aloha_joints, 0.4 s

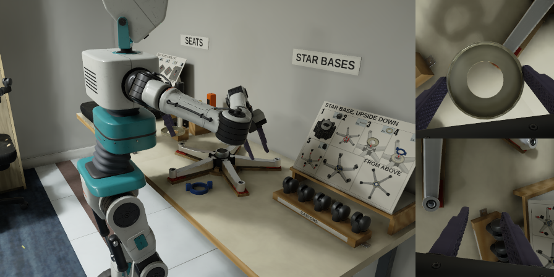R joints 61 64 -67 123 -123 83 -17, 478 -286 171, 41 -5 -91, 87 -27 41, 52. L joints 12 72 -30 138 55 -73 -149, 368 263 118, 34 -15 -93, -42 -91 0, 123. Torso joints 391. Base. Camera -334 -1238 692, 49 80 -35, 86 -51 1
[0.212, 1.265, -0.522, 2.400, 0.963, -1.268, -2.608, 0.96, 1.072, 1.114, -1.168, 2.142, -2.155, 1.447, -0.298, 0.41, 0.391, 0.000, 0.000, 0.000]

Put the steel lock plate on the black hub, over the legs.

[0.424, 0.921, -0.681, 2.346, 0.825, -1.538, -2.583, 0.88, 1.072, 1.114, -1.167, 2.143, -2.154, 1.447, -0.298, 0.41, 0.391, 0.000, 0.000, 0.000]
